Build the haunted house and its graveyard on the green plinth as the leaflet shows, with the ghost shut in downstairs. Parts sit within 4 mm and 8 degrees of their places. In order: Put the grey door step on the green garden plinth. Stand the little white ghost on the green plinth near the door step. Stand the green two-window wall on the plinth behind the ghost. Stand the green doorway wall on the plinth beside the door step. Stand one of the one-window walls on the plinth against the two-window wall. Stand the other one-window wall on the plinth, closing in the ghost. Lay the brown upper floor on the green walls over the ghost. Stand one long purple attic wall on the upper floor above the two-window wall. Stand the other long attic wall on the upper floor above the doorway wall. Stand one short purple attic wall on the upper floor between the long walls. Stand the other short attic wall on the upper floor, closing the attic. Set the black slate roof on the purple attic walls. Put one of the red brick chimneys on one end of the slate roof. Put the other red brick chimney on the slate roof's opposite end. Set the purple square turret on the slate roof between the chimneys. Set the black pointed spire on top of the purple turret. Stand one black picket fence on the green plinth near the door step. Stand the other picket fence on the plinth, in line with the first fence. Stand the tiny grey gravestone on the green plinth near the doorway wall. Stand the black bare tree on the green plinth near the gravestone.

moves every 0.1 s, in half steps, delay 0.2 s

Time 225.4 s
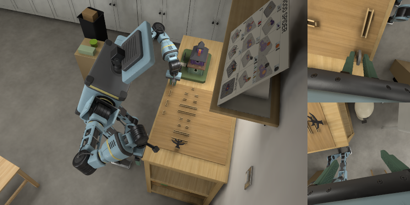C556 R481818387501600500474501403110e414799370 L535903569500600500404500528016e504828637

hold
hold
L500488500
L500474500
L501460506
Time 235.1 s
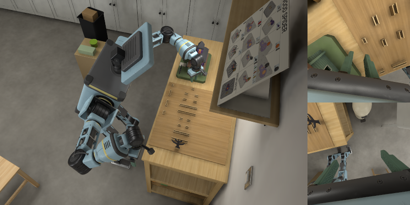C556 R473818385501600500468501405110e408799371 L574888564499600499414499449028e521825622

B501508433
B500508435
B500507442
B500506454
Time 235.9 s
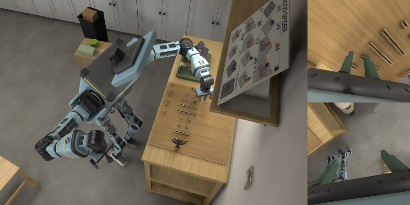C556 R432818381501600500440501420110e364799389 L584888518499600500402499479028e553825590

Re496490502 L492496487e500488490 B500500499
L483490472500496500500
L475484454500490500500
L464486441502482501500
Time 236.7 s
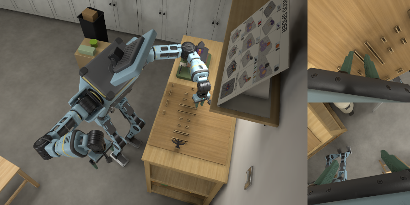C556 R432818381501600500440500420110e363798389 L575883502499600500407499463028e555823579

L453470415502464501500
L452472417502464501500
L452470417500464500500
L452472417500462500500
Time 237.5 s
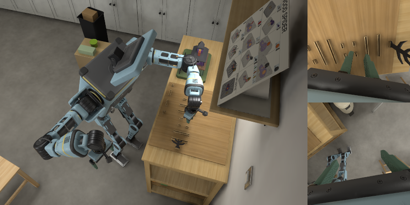C556 R432818381501600500440500420110e363798389 L554871465499600500441500420028e555819545

L452476417498466499500
L454482418498468499500
L459492427500478500500
L467502441500488500500e461492441
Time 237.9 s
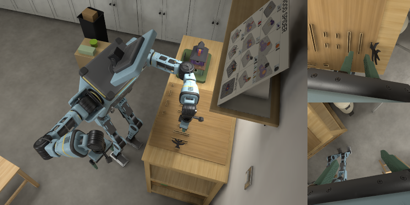C556 R432818381501600500440500420110e363798389 L544865447500600500464500407028e548816526

L480512463
L492518481
L496516495
hold
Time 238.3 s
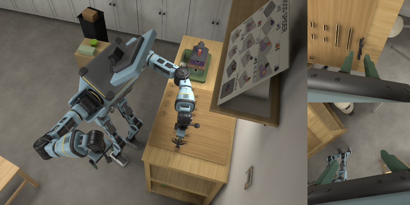C556 R432818381501600500440501420110e363798390 L538866436500600501472501404028e540815514

L500500500
hold
L500502500
L497512498
L491524496
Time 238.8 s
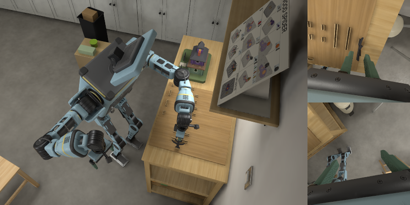C556 R432818381501600500440501420110e363798390 L537867436500600500472500404028e540816513

L491538496
L494546498
L497550500
L497550500
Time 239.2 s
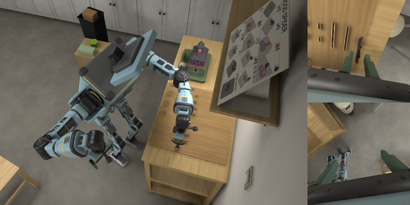C556 R432818381501600500440501420110e363798390 L536874435500600500472500404028e539819512

L500550500
L500548500
L500540500
L500530500
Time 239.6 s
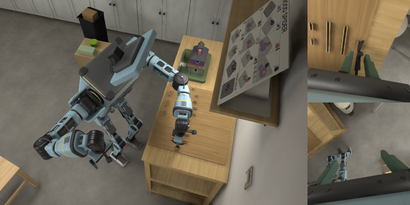C556 R432818381501600500440501420110e363798390 L536885435500600500472500404028e539825512

L500516500500500497500
hold
L498500499500500500500
L500500500500500500472
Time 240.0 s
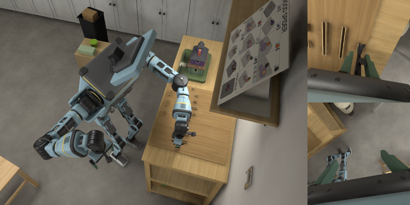C556 R432818381501600500440501420110e363798390 L536890435501600500472501404028e538829512

hold
hold
hold
hold
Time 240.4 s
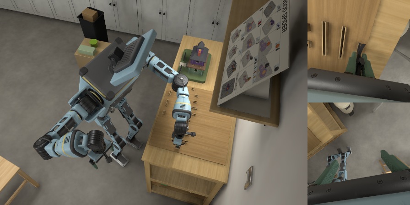C556 R432818381501600500440501420110e363798390 L536890435501600500472501404007e538829512

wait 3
L500486500e503486500
L500472503e506478502
L502458511
L502452524
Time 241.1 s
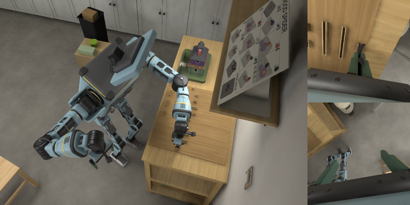C556 R432818381501600500440501420110e363798389 L536889435501600500472500404006e538828512

L505454554
L508460586
L512470611500500503500e557484602
L513480627e551486615
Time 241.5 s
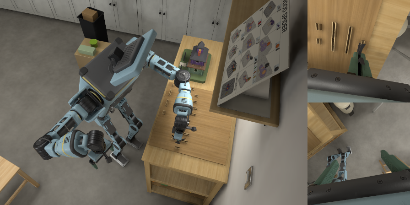C556 R432818381501600500440501420110e363798390 L536879441501600500472500404006e543823518

L513486634e543492624
L511490633e531496625
L511492633e520496627
L513492634e509494632
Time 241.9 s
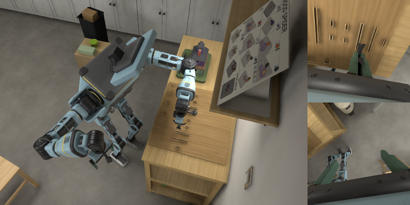C556 R432818381501600500440501420110e363798390 L539874467501600499472500404006e554820543

L513492634
L511494633
L511492633
L511492633
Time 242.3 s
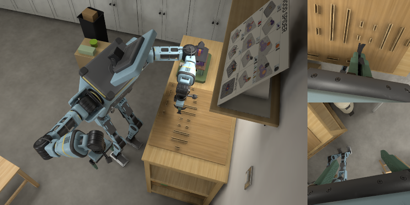C556 R432818381501600500440501420110e363798389 L542872495501600499472500404006e557819572

L511492633
L511492633
L511492633
L509492632
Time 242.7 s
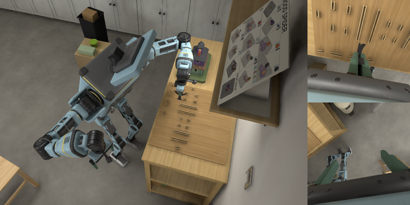C556 R432818381501600500440501420110e363798389 L544871524500600500472500404006e548818602

L507492632
L505492631e381494596
L505492631e375498581
L505492631e373500567
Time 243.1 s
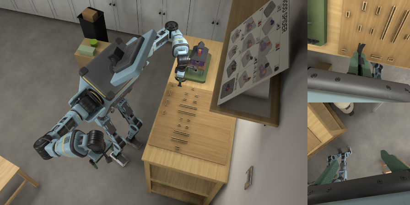C556 R432818381501600500440501420110e363798389 L546869553500600500472500404006e526816628

L505490631e380502551
L503490630501500498500e387502535
L502494631e395500524
L504492632e405502517
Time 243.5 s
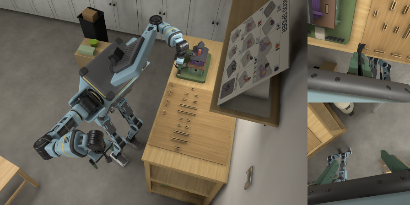C556 R432818381501600500440501420110e363798390 L546867582500600499472499404006e499816643

L505488631e424500508
L504492632e438500504
L504492632e452500501
L508490630e470498500
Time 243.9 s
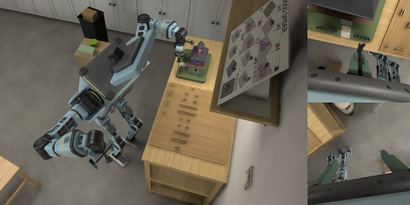C556 R432818381501600500440501420110e363798390 L546865611500600499472499404006e478816647

L519490626e496496499
L534492615503500500500e520494500
L553494589e550494500
L572496561e570494497
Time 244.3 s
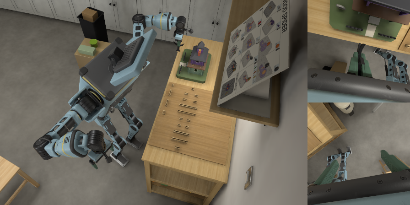C556 R432818381501600500440501420110e363798389 L548863639500600499472499404006e471816647

L595498530e594494490
L615498503e612496481
L625504479e624498470
L629512464e628502458
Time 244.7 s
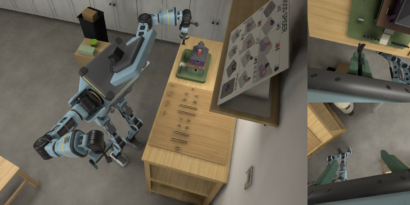C556 R432818381501600500440501420110e363798389 L561862654499600499472499404006e485815646

L621528461
L605546463
L577562473
L552570481
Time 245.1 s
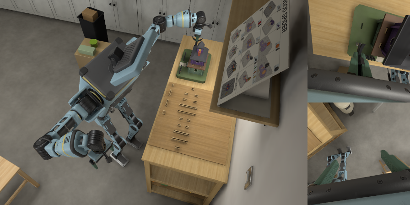C556 R432818381501600500440501420110e363798390 L587865649499600499472499404006e511815638

L527562487
L512546491
L505524496
L502508497
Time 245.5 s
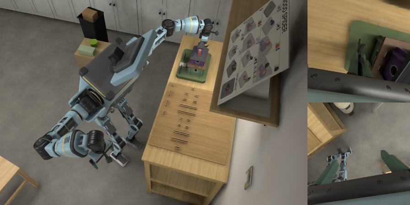C556 R432818381501600500440501420110e363798390 L599879645499600500472499404006e523817631

hold
hold
L503504500
L506508499
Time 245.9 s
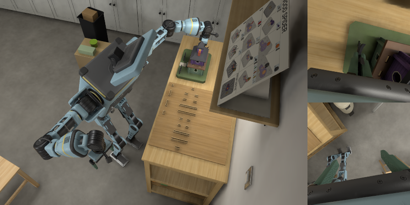C556 R432818381501600500440501420110e363798390 L599882645500600500472500404006e524817630

L507510498
L506510499501500498500
L503510500
L500512500
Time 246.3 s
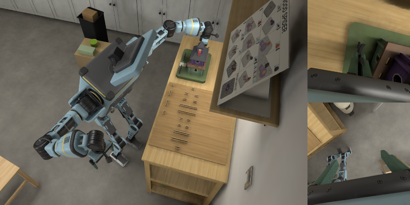C556 R432818381501600500440501420110e363798390 L600883644500600500472500404006e525817629

L500514500
L500514500
L500514500
L500510500
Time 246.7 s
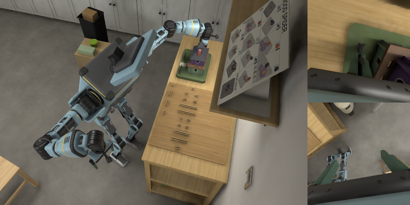C556 R432818381501600500440501420110e363798390 L601886644501600500472501404006e525818629

L500506500
hold
hold
L500504500
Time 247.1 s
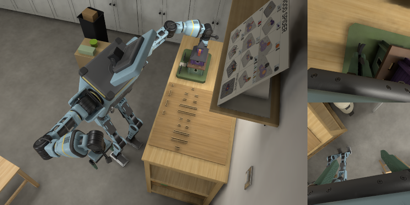C556 R432818381501600500440501420110e363798390 L601887644501600500472501404006e526818629

hold
hold
L500500500
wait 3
L500500500500500500522
hold
hold
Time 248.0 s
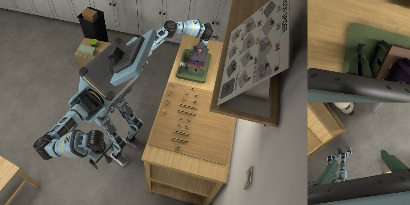C556 R432818381501600500440501420110e363798389 L601887644501600500472500404006e526818629

hold
L500496500
L500486500
L500474500
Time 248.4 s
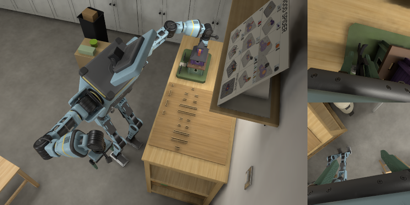C556 R432818381501600500440501420110e363798390 L601887644501600500472500404028e526818629

L500460500
L500444500
L500426500
L499420502
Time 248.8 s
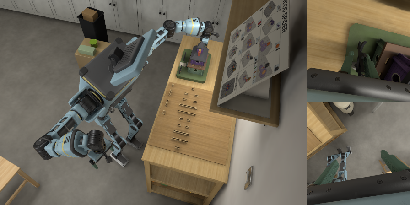C556 R432818381501600500440501420110e363798389 L601880644501600500472500404028e525817629

L496428505
L487440510
L469448525
L450456537
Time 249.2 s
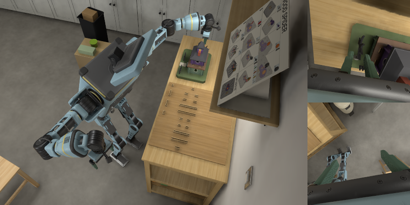C556 R432818381501600500440501420110e363798389 L600864645501600500472500404028e524816630

L434460548e447502535
L427464555
L424472558
L427476555502500501500
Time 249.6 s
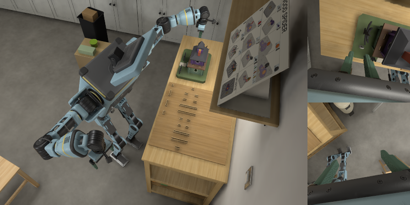C556 R432818381501600500440501420110e363798389 L588855654501600500472500404028e516815636

L436480550
L447486541e458486516
L463490530e467482511
L477494518e478484506
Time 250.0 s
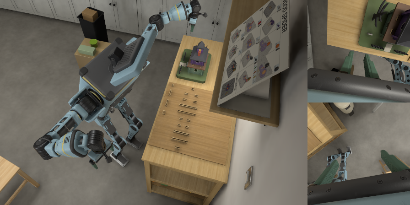C556 R432818381501600500440501420110e363798389 L573850665501600500472501404028e503814642

L490496507
hold
hold
hold
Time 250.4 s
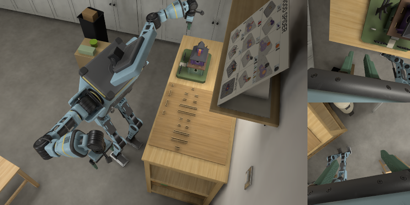C556 R432818381501600500440501420110e363798389 L569848668501600500472501404028e497811643

L512504491500500500510
L523508482
L540512470
L553514459
L565518449
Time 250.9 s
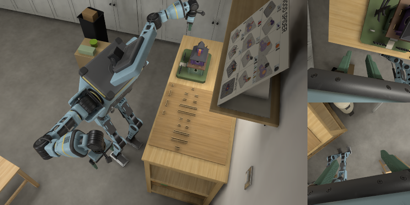C556 R432818381501600500440501420110e363798390 L571849667500600500472500404038e499812643

L573522445
L577528443
L575530443
L564534450
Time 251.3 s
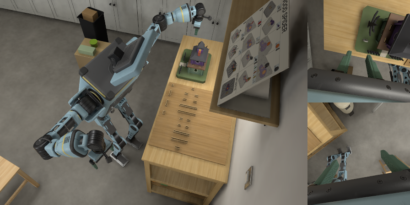C556 R432818381501600500440501420110e363798390 L585853656500600500472500404038e511812638

L549534461500500500500
L529532477
L514528491
L504516498
